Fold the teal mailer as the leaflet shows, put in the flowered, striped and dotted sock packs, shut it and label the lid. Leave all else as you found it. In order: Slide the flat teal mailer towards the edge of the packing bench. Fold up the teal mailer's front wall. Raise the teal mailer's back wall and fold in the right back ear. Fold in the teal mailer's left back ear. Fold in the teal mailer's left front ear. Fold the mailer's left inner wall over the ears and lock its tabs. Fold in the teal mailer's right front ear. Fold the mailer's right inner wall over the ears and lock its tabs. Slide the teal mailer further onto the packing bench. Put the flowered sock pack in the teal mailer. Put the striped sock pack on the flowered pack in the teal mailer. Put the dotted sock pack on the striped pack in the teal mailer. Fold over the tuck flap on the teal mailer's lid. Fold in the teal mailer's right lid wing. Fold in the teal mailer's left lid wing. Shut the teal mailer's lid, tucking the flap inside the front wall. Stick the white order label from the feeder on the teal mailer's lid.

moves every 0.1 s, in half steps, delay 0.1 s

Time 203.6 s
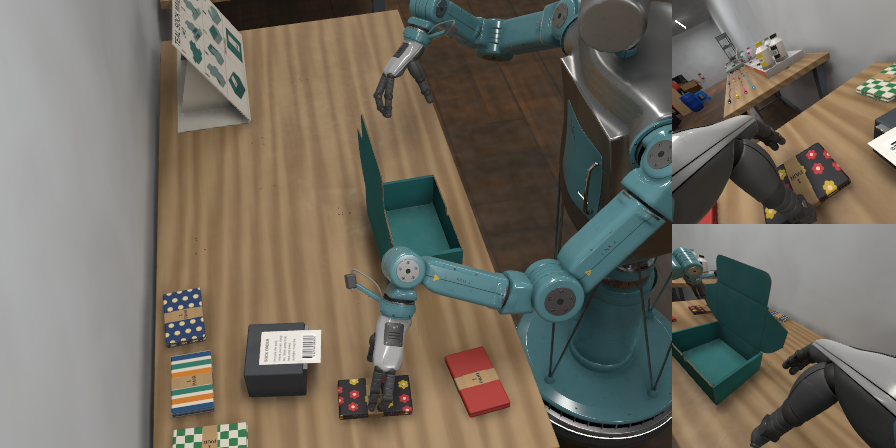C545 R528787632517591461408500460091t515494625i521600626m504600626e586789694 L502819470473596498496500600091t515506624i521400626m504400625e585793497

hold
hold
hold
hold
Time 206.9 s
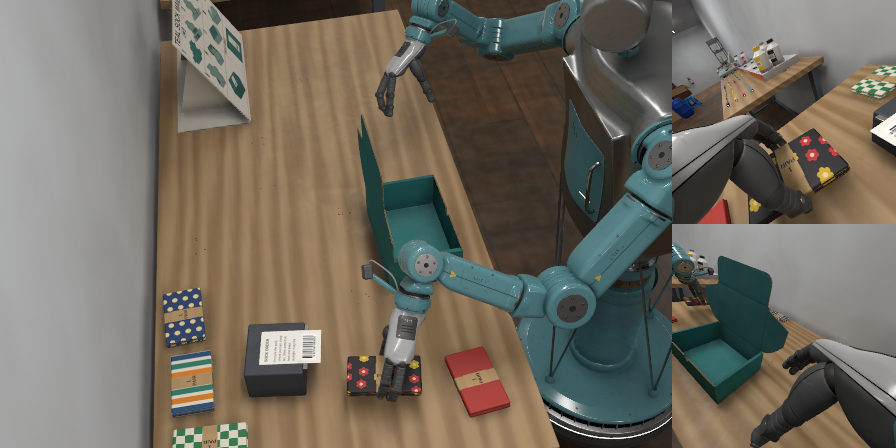C545 R529786632517591461408500460091t515494625i521600626m504600626e587789694 L512814474472596502510500600075t515497625i521408626m504407625e595800493

L608452552502544499500e578532461
L607452558500546497500e569524468
L594452571499546498500e558494441
L573460595500546500500e536448405
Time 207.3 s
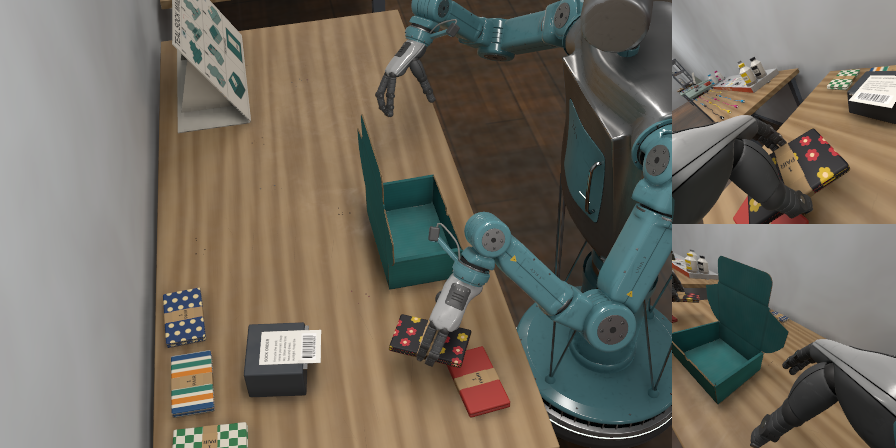C545 R529786632517591461408500460091t515494625i521600626m504600626e587789694 L534803487473596510541501591075t515497625i521408626m504407625e610804484

L547476613502546496500e505438422
L517492624502546496500e472468481
L494498630503546498500e452498530
L482502632502546499500e445510549
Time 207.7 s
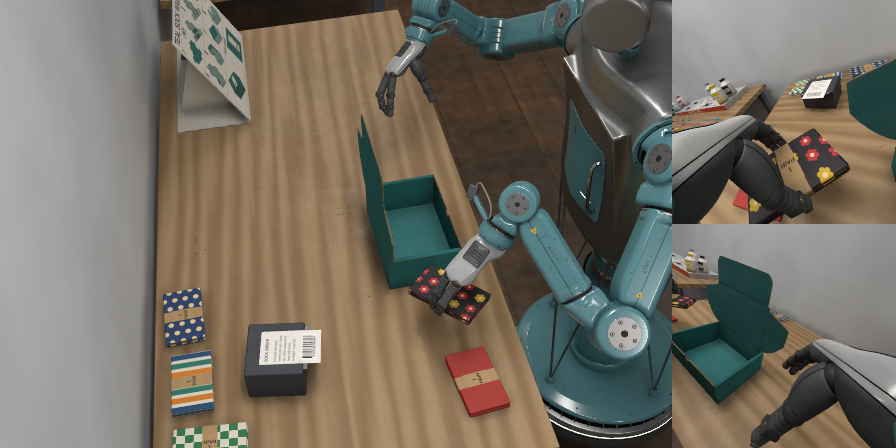C545 R529786632517591461408500460091t515494625i521600626m504600626e587789694 L539800509478596517565501576075t515497625i521408626m504407625e609796475

L480500626502546499500e446508554
L482500622502544499500e450504555
L482498619502540499500e452500556
L483500613500538500500
